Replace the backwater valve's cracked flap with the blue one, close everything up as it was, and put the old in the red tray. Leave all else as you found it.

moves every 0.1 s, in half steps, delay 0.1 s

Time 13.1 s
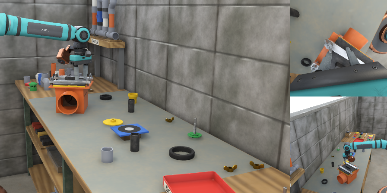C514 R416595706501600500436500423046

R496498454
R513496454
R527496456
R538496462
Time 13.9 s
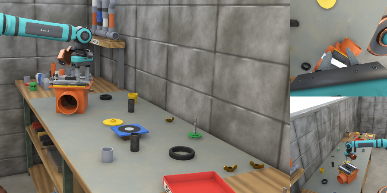C514 R425595696500600500436500423045

R528498529
R516498535
R503498541
R485496544
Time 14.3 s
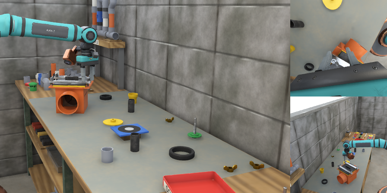C514 R429595702500600500436500423045

R469496540
R459496533
R453496526
R452496511
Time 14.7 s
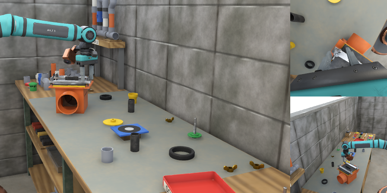C514 R425595708500600500436500423046

R453496495
R458498480
R466498470
R479496461
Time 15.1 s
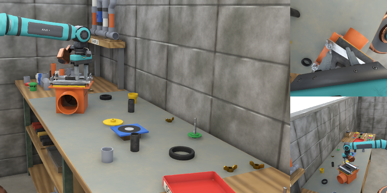C514 R417595707501600500436500423046

R492496455
R510496453
R524496455
R537498460
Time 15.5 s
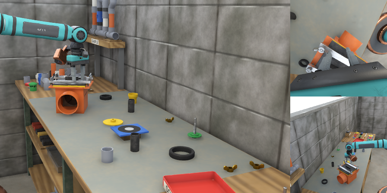C514 R417595700500600500436500423046

R542498468
R544498481
R543496498
R537496515
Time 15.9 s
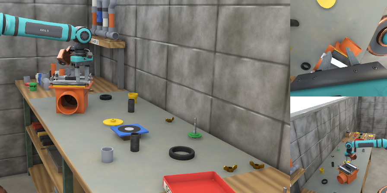C514 R424595696500600500436500423045

R532498525
R520498534
R507498541
R490496543
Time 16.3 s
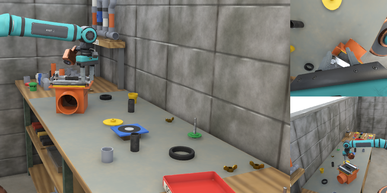C514 R429595701500600500436500423045

R473496542
R463496536
R456496530
R453496514
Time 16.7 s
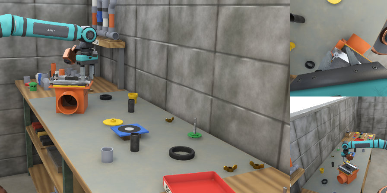C514 R425595707500600500436500423046

R461496497
R501498490
R543500491
R550502496
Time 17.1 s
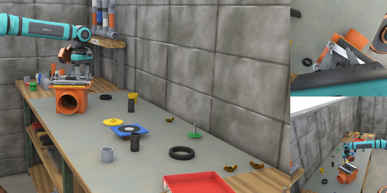C514 R421595708501600500436500423046

R530500498500500500460
R508496496500500500460
R499496497500500500460
R499498497500500500477
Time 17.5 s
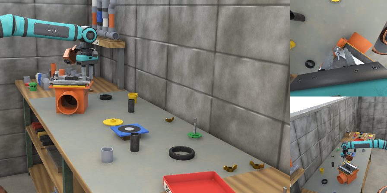C514 R427595708500600500436500423017

hold
hold
R499498497500496500500
R499496497500472500500
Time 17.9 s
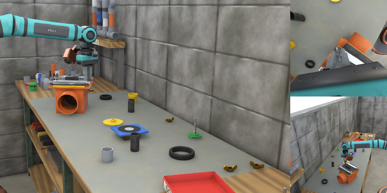C514 R427595708500600500437500422017

R499492497500444500500
R499490497500422500500
R499488497501418498500
R498492499501440498500
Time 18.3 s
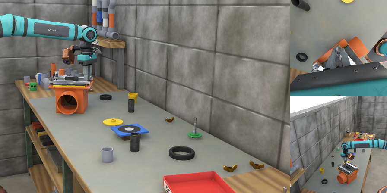C514 R427594708500600500475500403017

R498494499
R498496499500490500500
hold
hold
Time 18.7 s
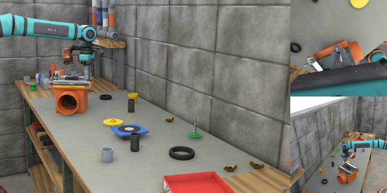C514 R427594708500600500483500402017

hold
R505472497500512500500
R518452496500528500500
R560446491500562500500
R602462486500594500500
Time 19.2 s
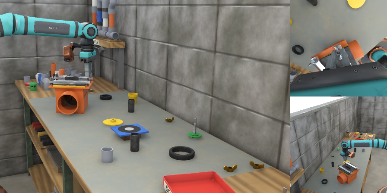C514 R430588707500600500468500405017

R635486482500618500500
R646512480501630498500
R633552482501634498500
R611592485501636498500
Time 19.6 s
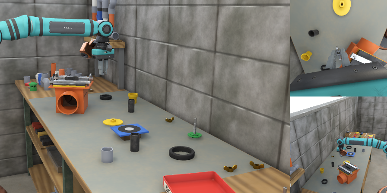C514 R456591705499600500409499459017

R580626487501636498500
R556646491501636498500
R534656493501636498500
R518658496501634498500
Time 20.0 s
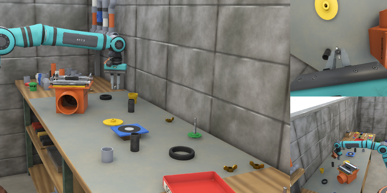C514 R466616704499600500407500537017

R508646496501618498500
R501628498501594498500
R499592497501558498500
R497560497
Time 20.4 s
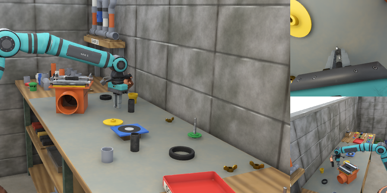C514 R467637703500600500438500578017

R498530499500510500500
R496512499500502500519
hold
hold
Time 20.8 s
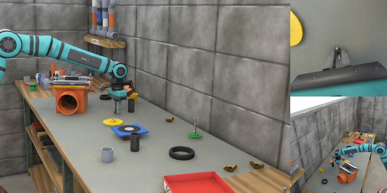C514 R466640703500600500439500579036

hold
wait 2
R499470497500502500500
R499440497500508500500
R494392498500534500500
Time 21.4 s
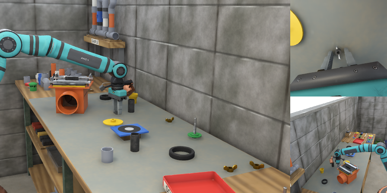C514 R466634703500600500441500581036

R488358498500562500500
R473336499501584498500
R454332499501592498500
R426342500500594500500
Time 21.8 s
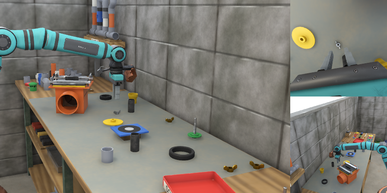C514 R461608704501600500485500599036

R401358500500596500500
R373384501500596500500
R351410503500596500500
R336440504500596500500
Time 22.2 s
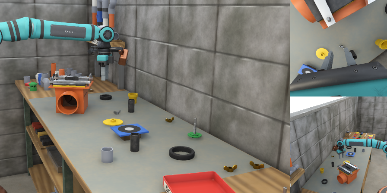C514 R440589704501600500540500592036

R328464503502596501500
R324482502501596503500
R322494501501596503500
R322500503499596502500
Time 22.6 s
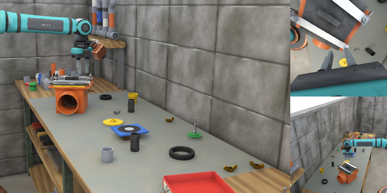C514 R414586705501600500579499561036

R326504502500592500500
R343506502500582500500
R369510500501568503500
R409514501501546503500
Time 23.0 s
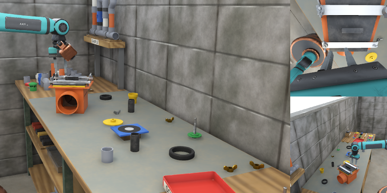C514 R387587705501600500599499516036

R443518500
R471514499
hold
hold
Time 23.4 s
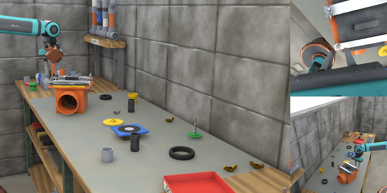C514 R380590705500600500600500505036

R498498499500500500500
hold
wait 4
R500512500500504500500
R499526504500506500500
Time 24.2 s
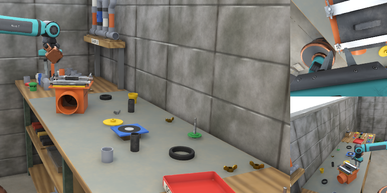C514 R380590706500600500600500505036

R499536504
R499532502
R498522499
hold
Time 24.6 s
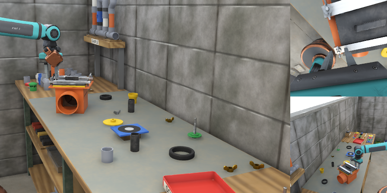C514 R380596706500600500600500503036

hold
hold
R499496497500500500464
hold
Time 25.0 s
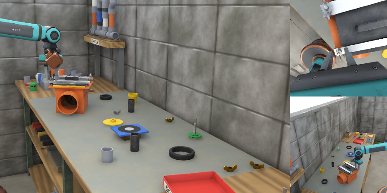C514 R380597706500600500600500503018

hold
R499498497
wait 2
R499498497500464500500
R499498497500424500500
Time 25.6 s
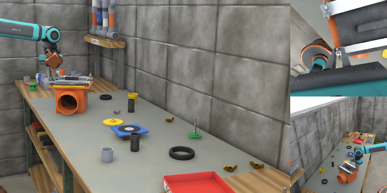C514 R380597706500600500600500507017

R499498497500390500500
R499498497500378500500
R499498497500374500500
R499498497500372500500
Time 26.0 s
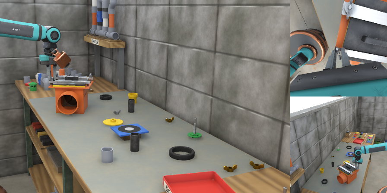C514 R380597706500600500574500567017

R499498497500370500500
R499498497500370500500
R499498497500370500500
R499498497500370500500
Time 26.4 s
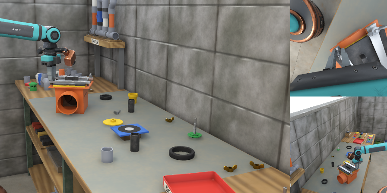C514 R380596706500600500507500600017

R499498497500370500500
R499498497500370500500
R499498497500376500500
R499498497500386500529
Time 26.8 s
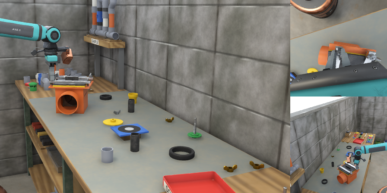C514 R380596706500600500443500582017

R499498497500422500500
R499498497500458500500
hold
R496496492
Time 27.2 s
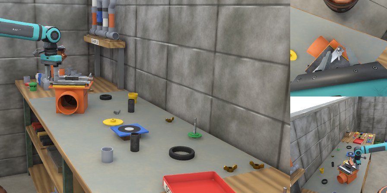C514 R380597706500600500414500550046

R495494471
R495494447
R505494441
R517496449
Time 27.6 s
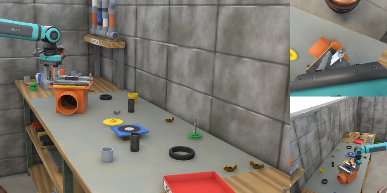C514 R380596701500600500414500550046

R530498466
R537498479
R542498495
R543498510
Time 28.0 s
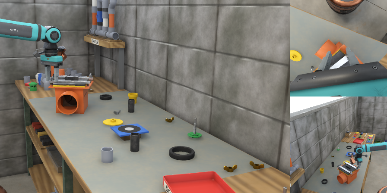C514 R385596696500600500414500550046

R540498526
R533496539
R522496548
R511496550
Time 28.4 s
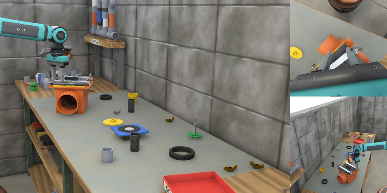C514 R392596701500600500413500550046

R492498544
R478498535
R477498520
hold
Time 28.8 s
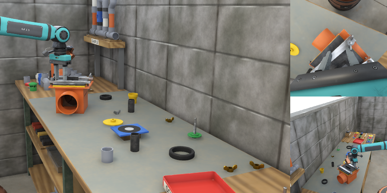C514 R390596708500600500413500550045

hold
hold
hold
hold
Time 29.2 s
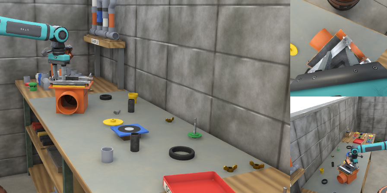C514 R390596709500600500414500550045

R498496499
hold
hold
R482498504
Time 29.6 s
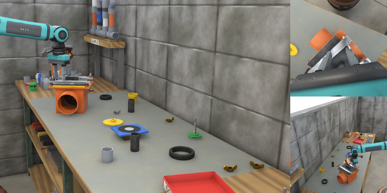C514 R390596709500600500414500550045

R466498507
R453498497
R450496479
R457496460
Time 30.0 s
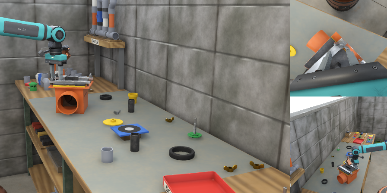C514 R383596708500600500414500550045

R467496449
R483498444
R500498445
R518498453
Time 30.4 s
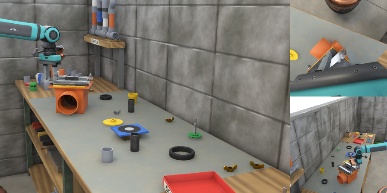C514 R380596699500600500414500550046

R531498464
R542496481
R549496498
R546498520
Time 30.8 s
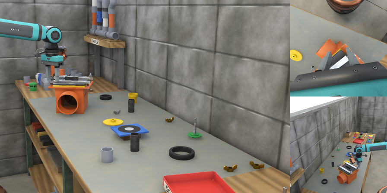C514 R388596697500600500414500550046

R540498537
R528498549
R516498554
R496498549
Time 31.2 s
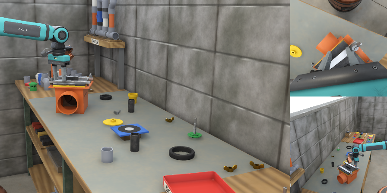C514 R392596705500600500414500550045

R478496541
R463496530
R454496516
R450496498
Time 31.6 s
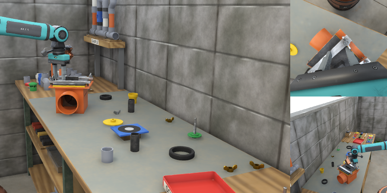C514 R387596710500600500414500550045

R451496477
R457496458
R465498448
R481498443
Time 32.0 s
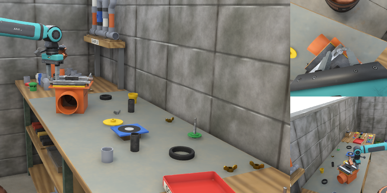C514 R381596705500600500414500550046

R500498445
R520498454
R533498465
R544498483
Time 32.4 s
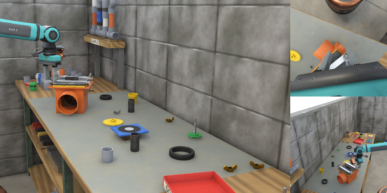C514 R383596696500600500414500550046

R549496500
R546498520
R539496534
R528498548
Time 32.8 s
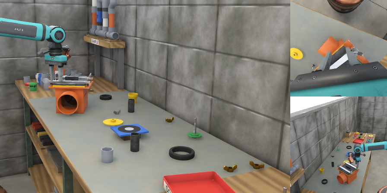C514 R390595699500600500414500550046

R516498554
R495498551
R477496543
R461496529
